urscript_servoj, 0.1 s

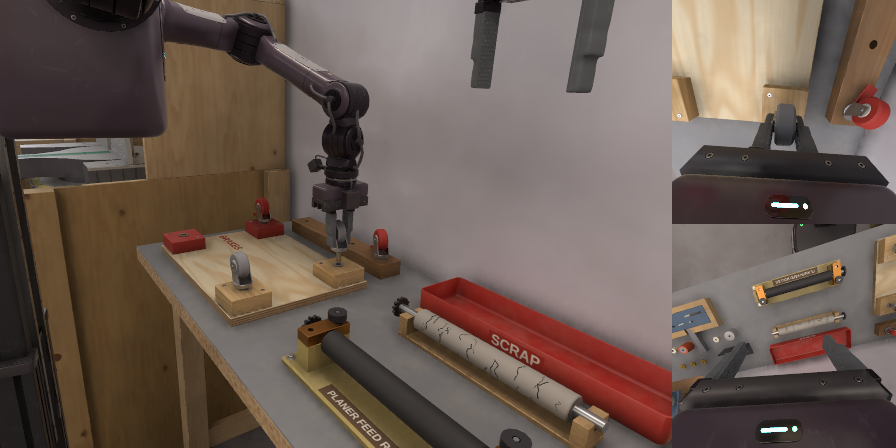R joints -13 136 17 105 -75 42 124, 436 -375 1294, 0 0 -100, 0 100 0, 110. L joints 86 25 -112 89 -66 -3 74, 477 107 965, 0 0 -100, 98 18 0, 27. Torso joints 890. Base. Camera 77 -716 1285, 41 86 -30, 91 -42 3
servoj([-0.2198, 2.3734, 0.2976, 1.8346, -1.3029, 0.7415, 2.1557]) # right
rq_move(0) # right
servoj([1.5093, 0.4402, -1.9590, 1.5534, -1.1587, -0.0504, 1.2948]) # left
rq_move(191) # left
set_torso([0.890])
set_base([0.000, 0.000, 0.0000])

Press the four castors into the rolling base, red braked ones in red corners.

servoj([-0.2185, 2.3729, 0.2974, 1.8360, -1.3033, 0.7412, 2.1560]) # right
servoj([1.4924, 0.4346, -1.9651, 1.5378, -1.1438, -0.0596, 1.2850]) # left
rq_move(255) # left
set_base([0.000, 0.000, 0.0001])
